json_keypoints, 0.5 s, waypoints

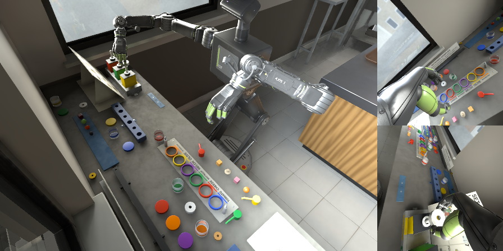R 509 -458 209, 3 -4 -100, 52 85 -2, 39, tips 17 18 124, 24 72 125, 6 73 125, -10 43 56, -22 42 51. L 425 328 347, -1 0 -100, -100 0 1, 58, tips 15 -11 124, 24 -83 125, 7 -83 125, -10 -40 66, -22 -39 60. Base. Camera 872 785 962, -38 -57 -73, -83 55 1
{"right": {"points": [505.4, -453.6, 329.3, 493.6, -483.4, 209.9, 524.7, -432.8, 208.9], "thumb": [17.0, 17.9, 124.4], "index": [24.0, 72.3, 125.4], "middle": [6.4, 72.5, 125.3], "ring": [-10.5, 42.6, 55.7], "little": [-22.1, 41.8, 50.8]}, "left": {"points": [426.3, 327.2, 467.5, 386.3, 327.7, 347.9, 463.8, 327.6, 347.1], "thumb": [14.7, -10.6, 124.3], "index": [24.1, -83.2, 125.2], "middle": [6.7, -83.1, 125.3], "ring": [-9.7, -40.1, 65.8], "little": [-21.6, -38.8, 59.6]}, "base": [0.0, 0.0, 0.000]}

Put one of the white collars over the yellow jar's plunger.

{"right": {"points": [504.8, -453.9, 321.8, 496.8, -477.6, 202.3, 520.4, -439.3, 201.6], "thumb": [17.9, 39.9, 119.4], "index": [22.7, 61.8, 123.3], "middle": [6.2, 61.4, 122.1], "ring": [-10.7, 42.8, 55.4], "little": [-21.4, 40.9, 51.6]}, "left": {"points": [426.4, 327.4, 467.5, 386.3, 327.7, 347.9, 464.0, 327.6, 347.1], "thumb": [14.8, -11.2, 124.5], "index": [24.1, -83.4, 125.2], "middle": [6.6, -82.5, 125.3], "ring": [-9.8, -40.0, 65.8], "little": [-21.4, -38.8, 59.6]}, "base": [0.2, -0.1, 0.000]}
